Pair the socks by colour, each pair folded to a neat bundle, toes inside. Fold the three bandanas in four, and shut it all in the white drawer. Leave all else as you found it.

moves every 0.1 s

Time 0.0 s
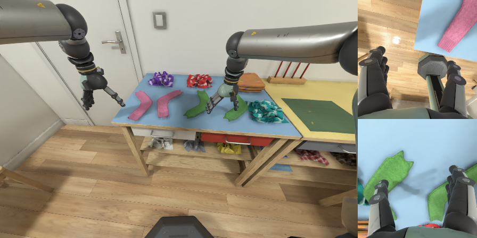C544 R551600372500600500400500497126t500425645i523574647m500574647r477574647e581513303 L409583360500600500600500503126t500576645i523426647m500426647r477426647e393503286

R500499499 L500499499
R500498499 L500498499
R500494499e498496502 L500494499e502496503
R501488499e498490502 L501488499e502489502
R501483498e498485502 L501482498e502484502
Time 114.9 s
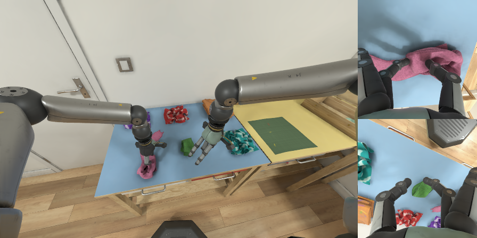C544 R530624327500600500421500439025t500478645i523602629m500520647r477602629e593524303 L454653331500600500493500400031t500526645i523400631m500476646r477400631e394547306

Lt500496500m500504500
Lt500495500m500506500
Lt500494500m500506500
Lm500505500
Lt500495500m500506500
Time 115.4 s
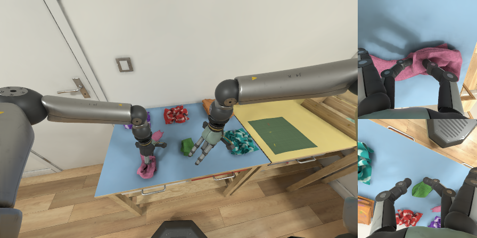C544 R530624327500600500421500439025t500478645i523602629m500520647r477602629e593524303 L454653331500600500493500400018t500519645i523400631m500484647r477400631e394547306

Lt500494500m500506500
Lm500506500
Lt500494500m500506500
Lt500494500m500506500
Lt500494500m500506500
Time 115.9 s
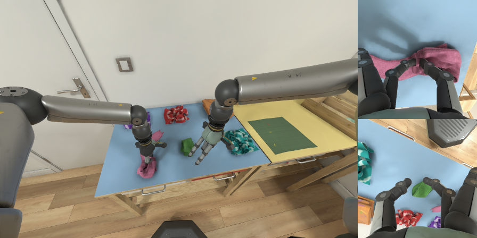C544 R530624327500600500421500439025t500478645i523602629m500520647r477602629e593524303 L454653331500600500493500400003t500512645i523400631m500492647r477400631e394547306

Lt500494500m500506500
Lt500494499m500508499
Lt500492499m500506498
Lt500485493i500499499m500522488r500499499
Lt500474485i500502502m500538474r500502501
Lt500466477i500505504m500549460r500505504
Li500507505r500506504
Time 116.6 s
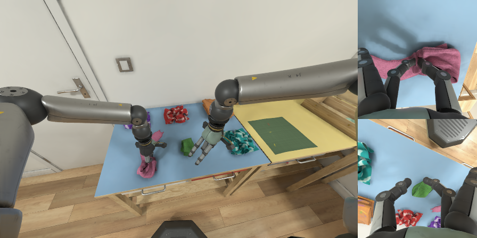C544 R530624327500600500421500439025t500478645i523602629m500520647r477602629e593524303 L454653331500600500493500400000t500509646i523402633m500492648r477405635e394547306

Li500507505r500504503
Li500507505r500502502
Li500507504
Li500507504r500501500
Li500505503
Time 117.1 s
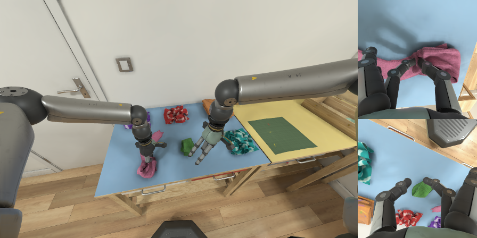C544 R530624327500600500421500439025t500478645i523602629m500520647r477602629e593524303 L454653331500600500493500400000t500509646i523414641m500492648r477411640e394547306

Li500506503r500503502
Lr500505503
hold
Li500503501r500502501
Li500503501r500502501
hold
